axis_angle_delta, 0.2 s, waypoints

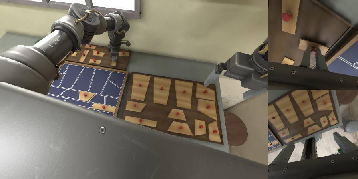R 370 -210 361, 0 1 -100, -8 -100 -1, 110. L 625 328 42, -8 19 -98, -93 -36 0, 15. Base. Camera 111 18 702, 44 14 -89, 30 -96 0

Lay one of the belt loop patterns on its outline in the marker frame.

right position: 0.0 0.0 0.0
left position: -2.0 -0.4 3.3; rotation: 0.00 0.01 1.00 6.3; gripper: 0.9
base: 0.0 0.0 0.0
